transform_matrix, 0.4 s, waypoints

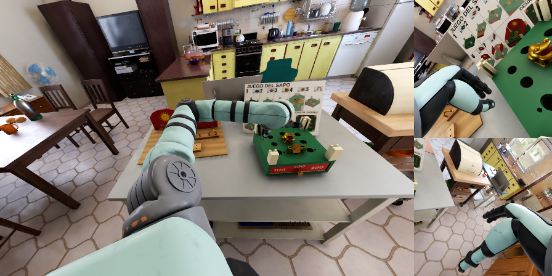R 444 -120 534, 0 0 -100, 100 0 0, 81, tips 13 -10 103, 18 89 104, 3 90 105. L 488 418 172, 3 6 -100, -45 -89 -7, 11, tips 12 -27 104, 18 -50 107, 3 -52 106. Base. Head 64 36. Camera 100 80 574, 27 72 -63, 89 -44 -12
right matrix: 0.000 1.000 0.003 0.444 1.000 0.000 -0.002 -0.120 -0.002 0.003 -1.000 0.534; gripper: 0.081; thumb: 0.013 -0.010 0.103; index: 0.018 0.089 0.104; middle: 0.003 0.090 0.105
left matrix: 0.895 -0.446 0.031 0.488 -0.447 -0.893 0.058 0.418 0.002 -0.065 -0.998 0.172; gripper: 0.011; thumb: 0.012 -0.027 0.104; index: 0.018 -0.050 0.107; middle: 0.003 -0.052 0.106
base: 0.000 0.000 0.000
head: 1.117 0.632

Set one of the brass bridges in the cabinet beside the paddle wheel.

right matrix: 0.000 1.000 0.003 0.444 1.000 0.000 -0.003 -0.120 -0.002 0.003 -1.000 0.534
left matrix: 0.905 -0.426 0.015 0.405 -0.426 -0.904 0.034 0.561 -0.001 -0.037 -0.999 0.181; gripper: 0.023; thumb: 0.012 -0.022 0.104; index: 0.017 -0.057 0.106; middle: 0.003 -0.057 0.105
head: 1.115 0.632
